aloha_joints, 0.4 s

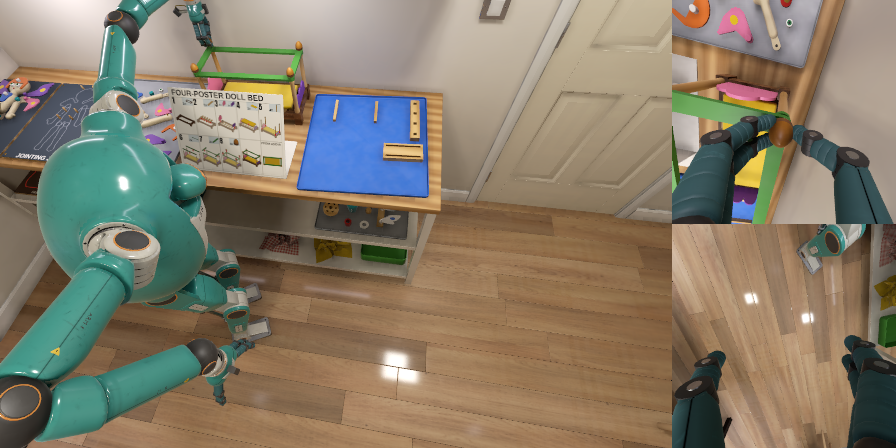R joints 65 134 -113 144 69 -36 -22, 112 -456 64, 1 1 -100, 64 77 1, 126, tips 0 -75 146, 12 74 147, -12 74 147. L joints 42 101 -35 48 -77 94 34, 322 745 248, 1 -1 -100, 34 94 -1, 16, tips 0 16 144, 12 -16 146, -12 -17 146. Torso joints 472. Base. Camera 365 -686 1024, 14 49 -86, 93 -36 -5
[0.737, 1.768, -0.604, 0.839, -1.347, 1.646, 0.602, 0.12, 0.000, 0.016, 0.144, 0.012, -0.016, 0.146, -0.012, -0.017, 0.146, 1.131, 2.342, -1.968, 2.510, 1.210, -0.632, -0.387, 1.00, 0.000, -0.075, 0.146, 0.012, 0.074, 0.147, -0.012, 0.074, 0.147, 0.472, 0.000, 0.000, 0.000]

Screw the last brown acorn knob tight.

[0.737, 1.757, -0.579, 0.839, -1.375, 1.656, -0.351, 0.01, 0.000, 0.001, 0.138, 0.012, -0.005, 0.142, -0.012, -0.005, 0.142, 1.131, 2.341, -1.968, 2.510, 1.209, -0.633, -0.386, 1.00, 0.000, -0.075, 0.146, 0.012, 0.074, 0.147, -0.012, 0.074, 0.147, 0.472, 0.000, 0.000, 0.000]
